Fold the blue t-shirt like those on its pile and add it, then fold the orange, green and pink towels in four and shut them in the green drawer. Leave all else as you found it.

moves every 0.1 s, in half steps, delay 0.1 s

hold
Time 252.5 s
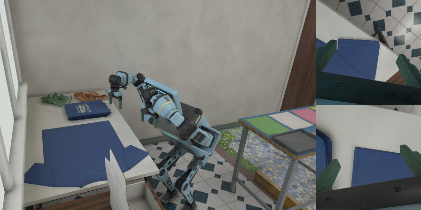C524 R429702703501600500573500432110e469665766 L497689618500600500573500431110e553671578

E495501
E484504
E477506
E480505
hold
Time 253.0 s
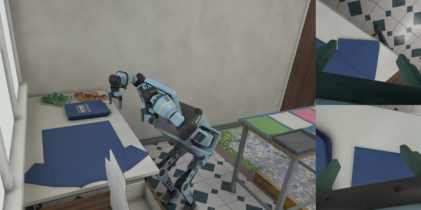C524 R429702703501600500573500432110e469665766 L497689618500600500573500431110e553671578

hold
hold
hold
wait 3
R500496500 L500496500
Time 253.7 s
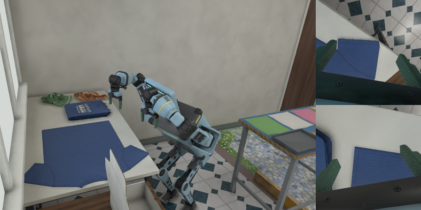C524 R429702703501600500573500432110e469665766 L497689618500600500573500431110e553671578

R502488501e492496505 L502488501e502488504
R502478501e490488508 L502478501e504478505
R501472503e490478508 L501472503e506470506
R502468501e493470507 L502466501e506466506
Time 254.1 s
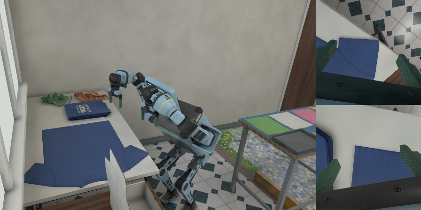C524 R429698704501600500573500432110e468664767 L497686618500600500573500431110e553669579

R500460500e494462506 L502458501e506458509
R500452500499500502500e496456502 L502452501499500502500e505454510
R500446500e499454502 L500448500e506454513
R500450500e497456501 L500450500e504456512
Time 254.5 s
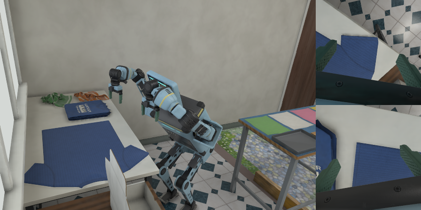C524 R429688704500600500573500432110e466656768 L497676618500600499573500431110e554660581

R500458500e497458501 L500458500e505458510
R500462500e499460502 L500462500e505460508
R500464500e499460502 L500464500e505462508
R500462500e499460502 L500462500e505460508
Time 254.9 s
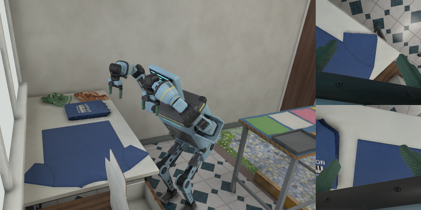C524 R429679704500600500573500432110e466647768 L497667618500600499573500431110e556651583

R500462500e499460502 L500462500e505460508
R500462500e499460502 L500464500e505460508
R498460499e498460499 L498460499e503460509
R498460499e498460499 L498460499e503460509
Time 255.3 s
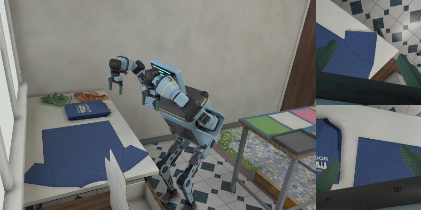C524 R429671704500600500573500432110e466638768 L497659618500600499573500431110e557642584

R500462500e500460500 L500462500e505460508
R500462500e500460500 L500462500e505460508
R500462500e500460500 L500462500e503460507
R500458500e500460500 L500458500e503458509
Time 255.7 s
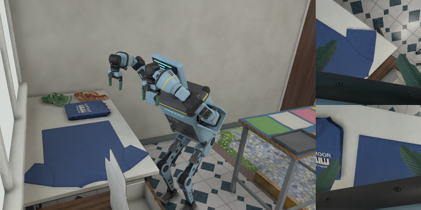C524 R429662704500600500573500432110e466630768 L497650618500600500573500431110e558634586

R501458498e500460500 L500458500e503458509
R501460498e498460499 L500460500e502460508
R500458500e501460498 L498460499e502458508
R498460499e501460498 L498458499e503458509
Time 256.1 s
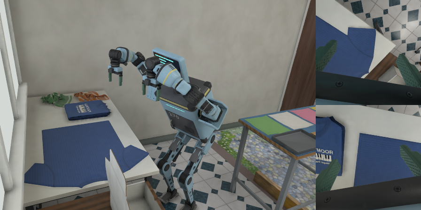C524 R429653704500600500573500432110e466621768 L497641618500600499573500431110e558625588

R500460500e500462500 L500460500e503460507
R500458500e500460500 L502458501e503460507
R500460500e500460500 L500460500e503458507
R500460500e500458500 L500460500e505458508
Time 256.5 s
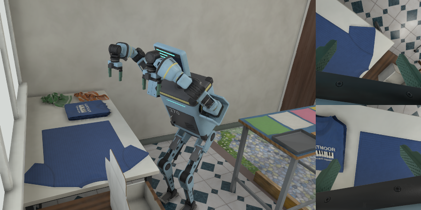C524 R429644704500600500573500432110e466612768 L497632618499600499573500431110e559616589

R500460500e502458501 L500460500e503458507
R500456500e502456501 L500456500e503456509
R500454500e502456501 L500454500e503456509
R500456500e502456501 L500456500e503456509
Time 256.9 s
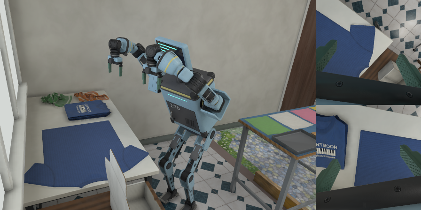C524 R429635704500600500573500432110e466603768 L497623618499600499573500431110e560607591

R500460500e502456501 L500460500e505458508
R500460500e502456501 L500460500e505460508
R500458500e502456501 L500458500e503458509
R500460500e502454501 L500460500e503460509
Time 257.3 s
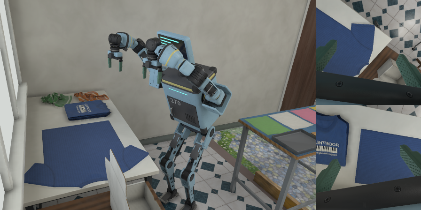C524 R429626704500600500573500432110e467594768 L497614618499600499573500431110e561598593

R498466499e501456503 L500466500e505462508
R498474499e501458503 L498476499e506464506
R498484499e499470502 L498486499501500498500e504476505
R499494497501500498500e496486499 L499494497
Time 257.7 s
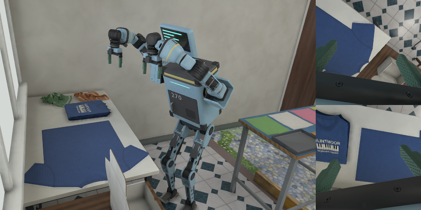C524 R429619704500600500573500432110e467584768 L497607618499600500573500431110e562589595

R499502497 L498502496
hold
hold
R501494503
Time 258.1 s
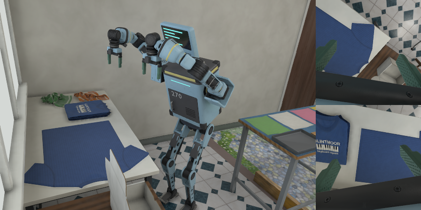C524 R429620703501600501573500432110e466582768 L496608617500600500573500431110e562588595

hold
E496504
E476519
E446543
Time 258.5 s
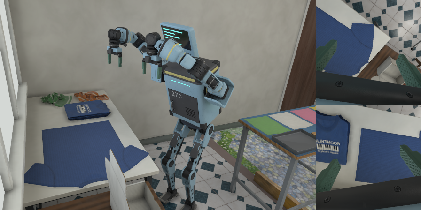C524 R429619703501600500573500432110e466582768 L497607617500600500573500431110e562588595

E418564
E408573
E420563
hold
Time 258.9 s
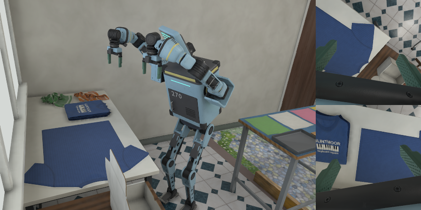C524 R429619703501600500573500432110e466582768 L497607617500600500573500431110e562588595

hold
hold
hold
hold
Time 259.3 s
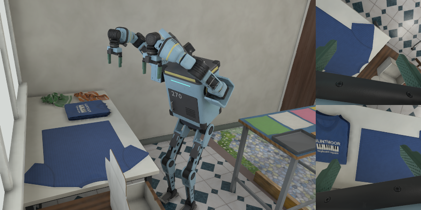C524 R429619703501600500573500432110e466582768 L497607617500600500573500431110e562588595

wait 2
E503500
E516498
E541495
E571491
E601487
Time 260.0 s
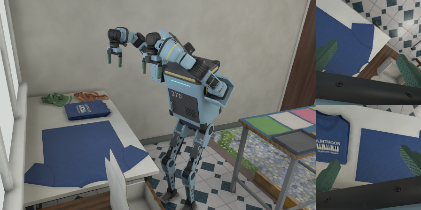C524 R429619703501600500573500432110e466582768 L497607617500600500573500431110e562588595

E627484
E647481
E660480
E665479
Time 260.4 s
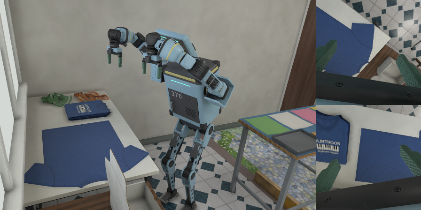C524 R429619703501600500573500432110e466582768 L497607617500600500573500431110e562588595

E662480
E650481
E631483
E606486
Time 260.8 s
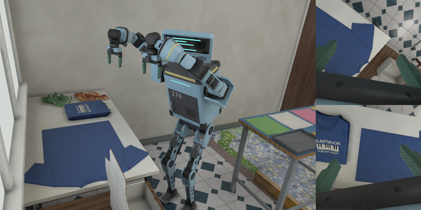C524 R429619703501600500573500432110e466582768 L497607617500600500573500431110e562588595

E576490
hold
hold
hold
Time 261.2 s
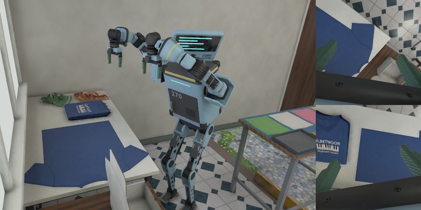C524 R429619703501600500573500432110e466582768 L497607617500600500573500431110e562588595

hold
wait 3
E499500
E488499
E469498
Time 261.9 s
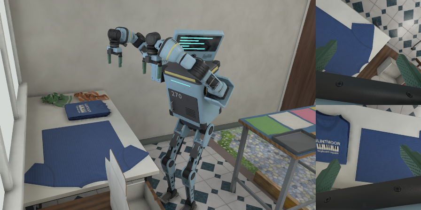C524 R429619703501600500573500432110e466582768 L497607617500600500573500431110e562588595

E444496
E417494
E392492
E370490
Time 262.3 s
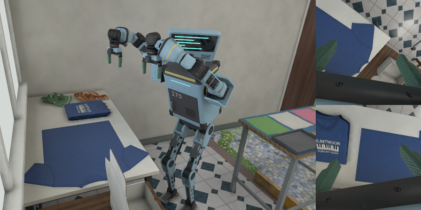C524 R429619703501600500573500432110e466582768 L497607617500600500573500431110e562588595

E351489
E336488
E326487
E322487
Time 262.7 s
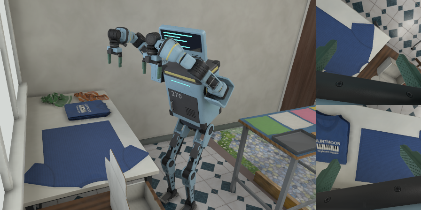C524 R429619703501600500573500432110e466582768 L497607617500600500573500431110e562588595

E322487
E327487
E336488
E351489
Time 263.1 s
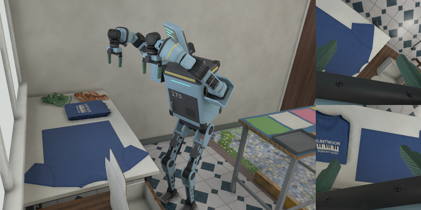C524 R429619703501600500573500432110e466582768 L497607617500600500573500431110e562588595

E370490
E392492
E417494
E445496
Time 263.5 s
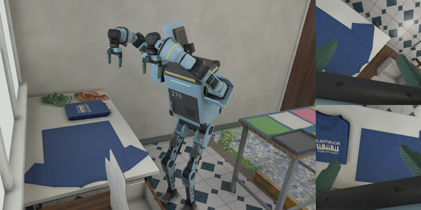C524 R429619703501600500573500432110e466582768 L497607617500600500573500431110e562588595

hold
hold
hold
hold
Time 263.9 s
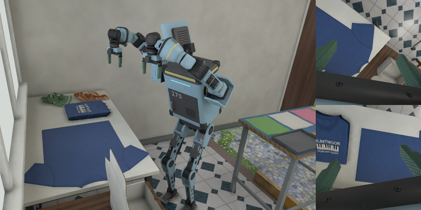C524 R429619703501600500573500432110e466582768 L497607617500600500573500431110e562588595

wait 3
B498500497
B493498486
B486496469
B478494453
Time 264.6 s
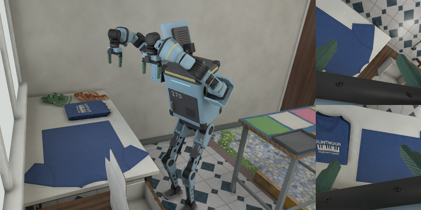C524 R429619706501600501572500430110e468582770 L496607619500600500572500430110e561588596

B472493441
B468493434
B467493432
B468493435
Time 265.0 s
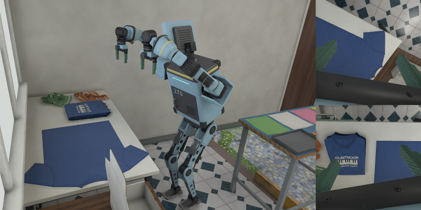C524 R439619740501600500559500420110e487582796 L490607643500600500559500419110e551588609

B472494443
B479495455
B486496469
B494498486
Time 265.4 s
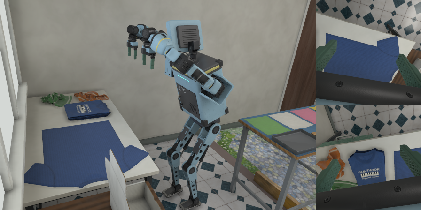C524 R456619773501600500545499411110e513582820 L490607669500600500545500410110e543588624

hold
hold
hold
hold
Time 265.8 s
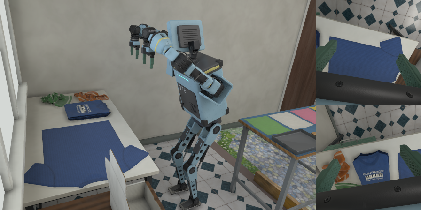C524 R458619776501600500543500409110e517582823 L489607671500600500542500409110e542588626

hold
hold
hold
E501500
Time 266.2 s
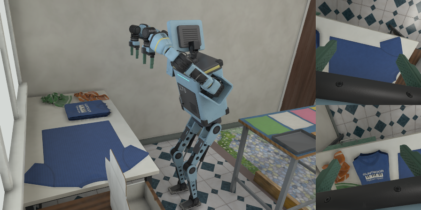C524 R458619777501600500543500409110e517582823 L490607672500600500542500409110e542588626

E513504
E536513
E568524
E600535
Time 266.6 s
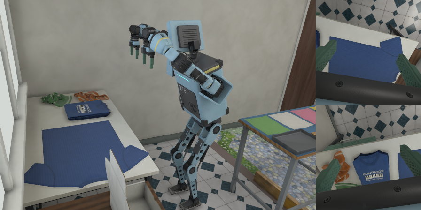C524 R458619777501600500543500409110e517582823 L490607672500600500542500409110e542588626

E627544
E646551
E656555
E656555
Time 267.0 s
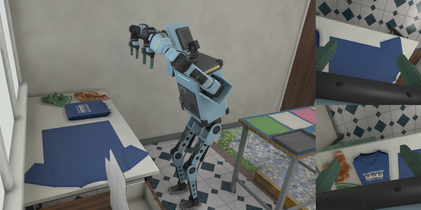C524 R458619777501600500543500409110e517582823 L490607671500600500542500409110e542588626

E646551
E626544
E598534
E564522
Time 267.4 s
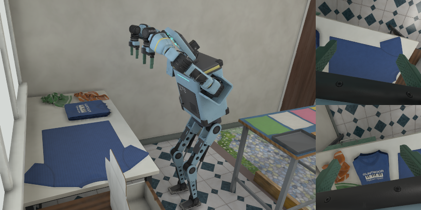C524 R458619776501600500543500409110e517582823 L490607671500600500542500409110e542588626

hold
hold
hold
hold
